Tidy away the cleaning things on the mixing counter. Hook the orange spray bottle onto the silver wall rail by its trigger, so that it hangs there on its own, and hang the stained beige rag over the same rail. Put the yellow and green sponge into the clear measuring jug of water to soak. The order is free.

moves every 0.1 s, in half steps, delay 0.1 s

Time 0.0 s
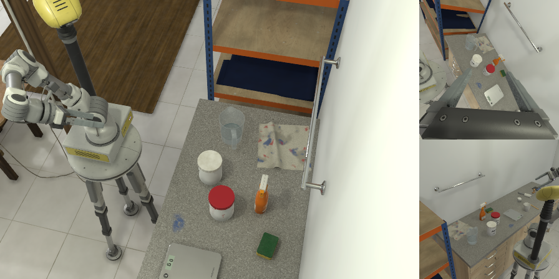C554 R401778472575561525555461426080e328770532

hold
R516510499502506500500
R540528499506516498500
R566544499510528495500
R580556498512534493500
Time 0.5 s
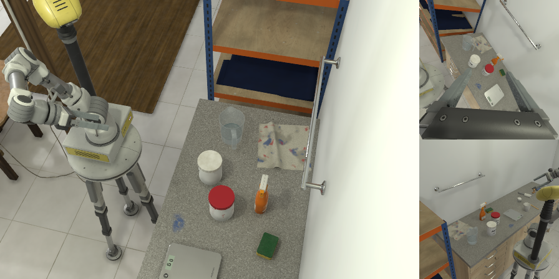C554 R408783472579559519547463419080e329769537

R588560496512538493500
R590562496512540493500
R590562498512540495500e512494533
R590564498512538495500
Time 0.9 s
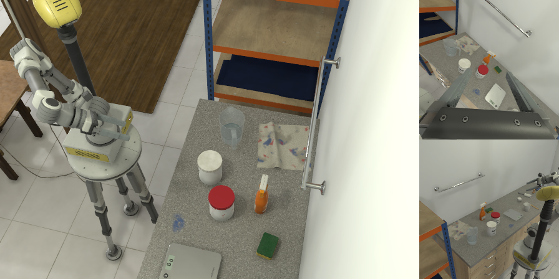C554 R426795472584555502522470407080e332768545

R590564496512538493500
R590564496512540493500
R592562500512540493500
R592562500512540493500
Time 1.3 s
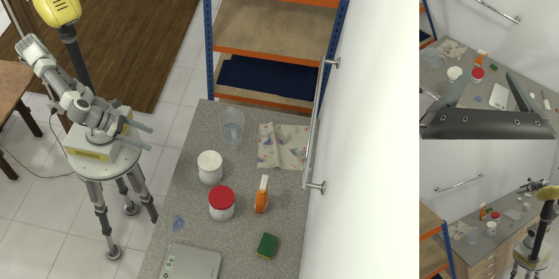C554 R445808471584552484495478403080e338765547

R590562500510540493500
R590564502510542493500
R590562504508540493500
R595564506508540495500
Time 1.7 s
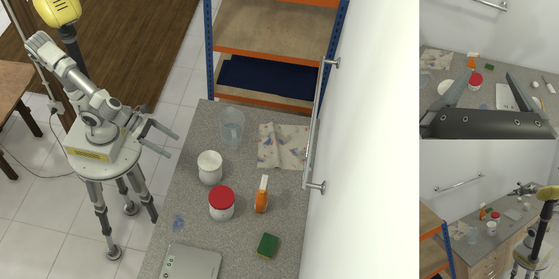C554 R463821471579550464467485407080e350761544

R593564508508540495500
R593562510506542496500
R595560509506542496500
R595560511506540496500
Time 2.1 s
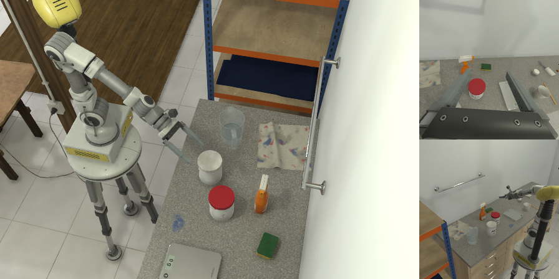C554 R485836473565551443438491422080e373758538

R593560514504540496500
R593560514504540496500
R593560516504540498500
R591562516504540498500
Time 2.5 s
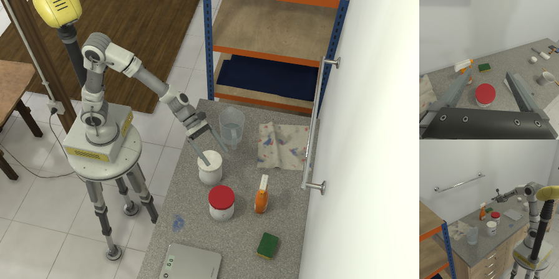C554 R503848476547552428418495443080e404764540

R591562516504540498500e635568509
R591562516504540496500
R591562514504540498500
R591562518504540498500
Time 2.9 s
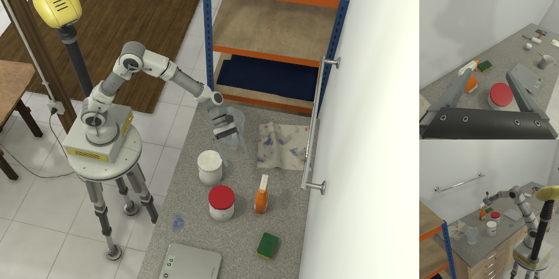C554 R522861479525554419405497469080e431780542

R587560518504538498500
R579554515504534496500
R571546513502530496500
R559538512502524498500
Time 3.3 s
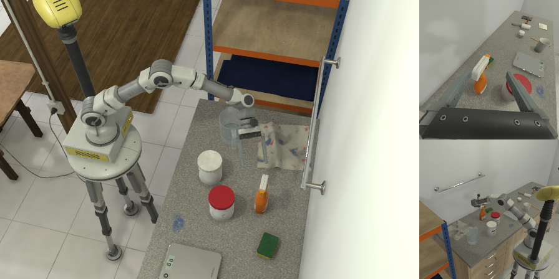C554 R536871482507555417400499490080e452806542

R541526507502516498500
R520510503
hold
hold
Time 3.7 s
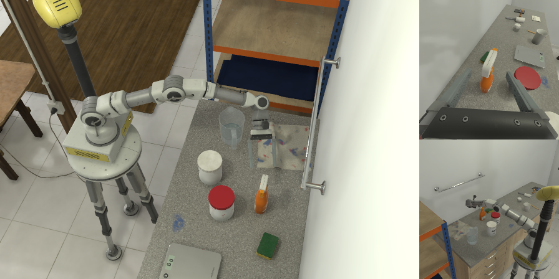C554 R541875483502556417400500498080e458818541

hold
R500514478
R499530456
R498540444
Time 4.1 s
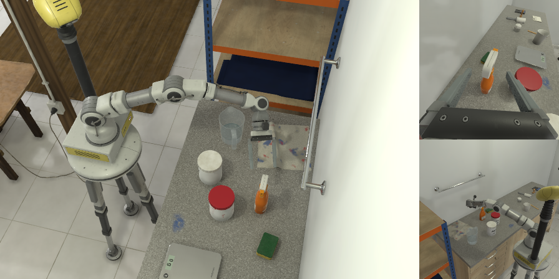C554 R541878479502556417400500497080e458820539

R498538446
R501530456
R499524462
R501514480
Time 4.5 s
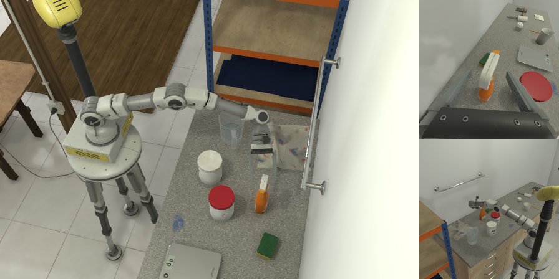C554 R541884470502556417400500497080e459824534

hold
hold
R500500500500500500460
R500500500500500500460
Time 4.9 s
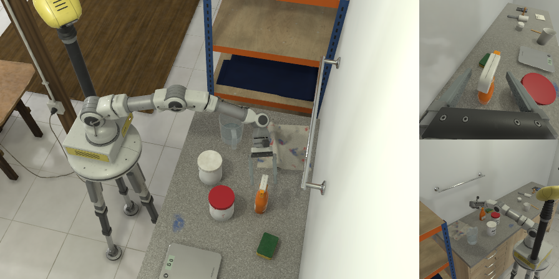C554 R541885469502556417400500497079e459824533

R500500500500500500460
R500500500500500500460
R500500500500500500460
R500500500500500500464
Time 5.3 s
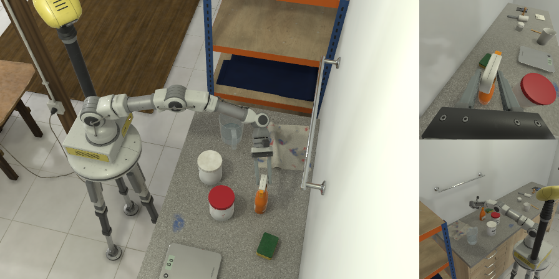C554 R541885469502556417400500497024e459824533

hold
hold
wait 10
R500468500
R502434500
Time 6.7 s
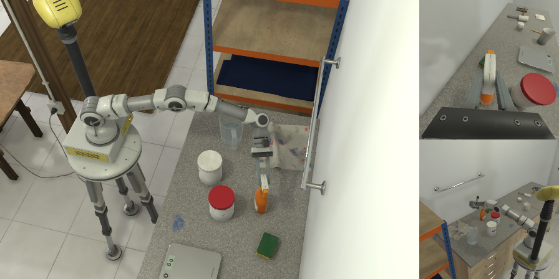C554 R541884469502556417400499497024e459824533

R504398498498494498500
R506394502496484496500
R510412501494472496500
R512438503496464496500
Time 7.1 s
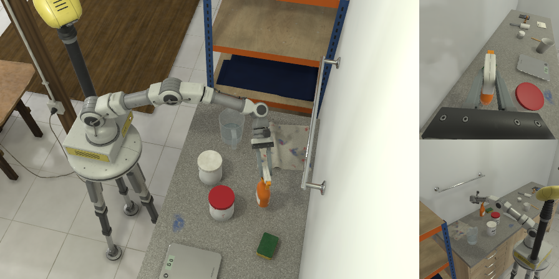C554 R543864469515554417401501483024e453809534

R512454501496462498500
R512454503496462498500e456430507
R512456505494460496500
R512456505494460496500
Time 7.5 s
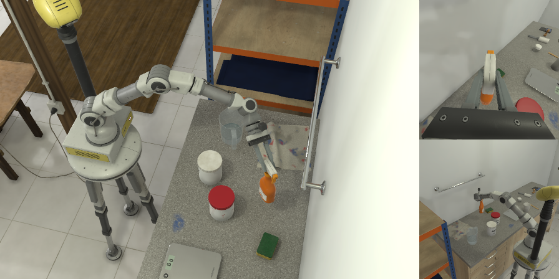C554 R546856469536551422409503460024e444794535

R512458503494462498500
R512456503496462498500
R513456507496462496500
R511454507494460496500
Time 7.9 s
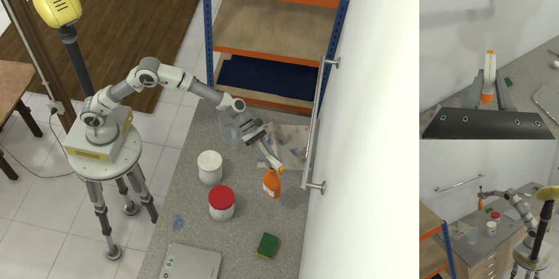C554 R549847470557547433423503436024e436784533

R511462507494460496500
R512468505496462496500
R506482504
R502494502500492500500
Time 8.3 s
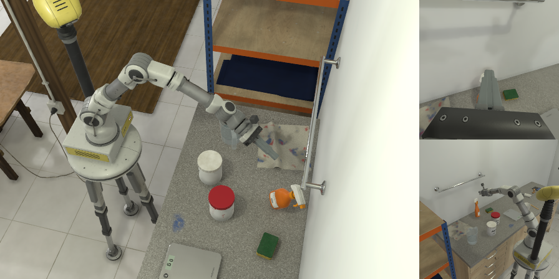C554 R550840471573544447440502420000e430779532

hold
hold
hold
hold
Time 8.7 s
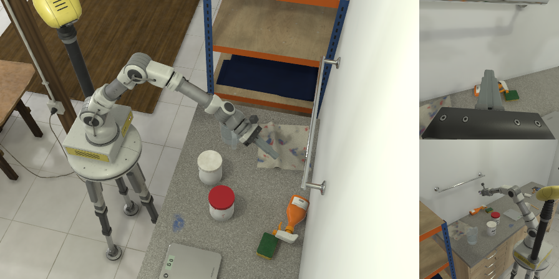C554 R550840471573544448441502419000e430779532

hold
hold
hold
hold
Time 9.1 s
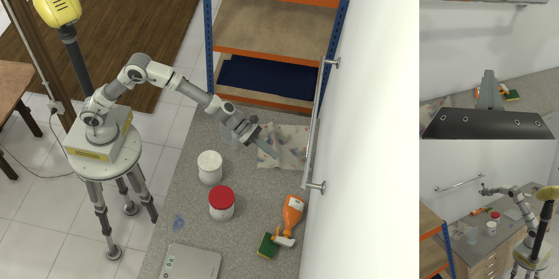C554 R551840471573544448441502419000e430779532

R502520494508504495510
R503542486518510493508
R504564478525514490500
R506570474529518486500
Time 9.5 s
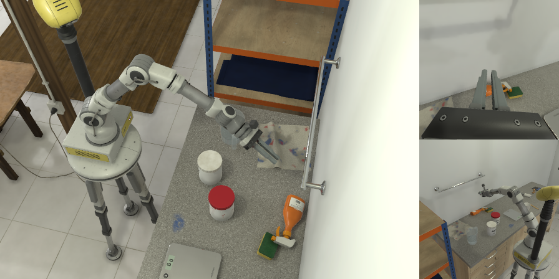C554 R551850468571547448436516425006e433782530

R504576474531518486504
R506576476533518486508
R504576474533518486500
R506576474533520486504
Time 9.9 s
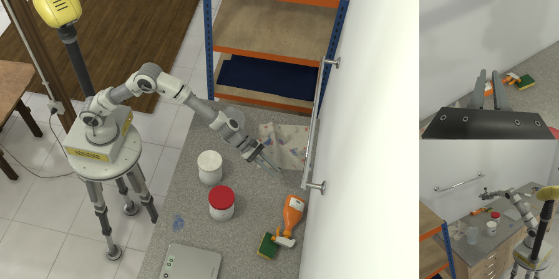C554 R552863464570551450430536438014e439790525

R506576474531520486500e514538439
R506576474531518484504e507542423
R504574472531518484500e500546414
R506574474533518486503e498552418
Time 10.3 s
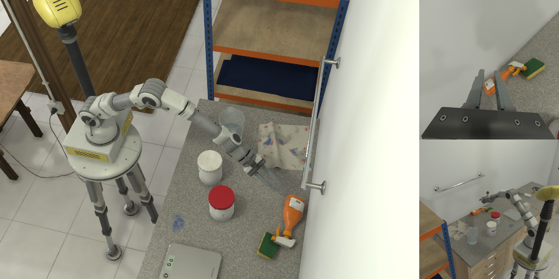C554 R553879458569555452428555458022e441798511

R506574474533518486500e496558418
R506574474531518486504e494564420
R506574474531518484500e493570422
R506576474531518484504e491578424
